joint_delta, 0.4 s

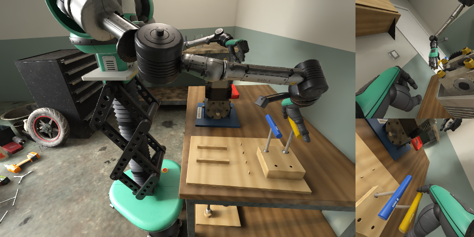R joints 59 35 -58 48 100 -57 -101, 631 -259 925, 40 -5 -91, 6 100 -3, 96, tips 16 -21 119, 22 116 120, 4 135 117, -15 130 111, -33 115 94. L joints 23 37 -15 91 100 -56 -63, 536 156 1044, 31 -50 -81, -37 72 -59, 7, tips 15 -32 124, 15 -62 125, 6 -44 74, -10 -40 66, -22 -39 60. Torso joints 376. Base. Camera 313 -736 1242, -11 85 -51, 99 9 -6

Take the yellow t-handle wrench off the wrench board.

R490515494536481532562500t500500500i500501499m500500500r500499500l499501499 L500500500500500500500501t500500500i500500500m500500499r500500500l500500500
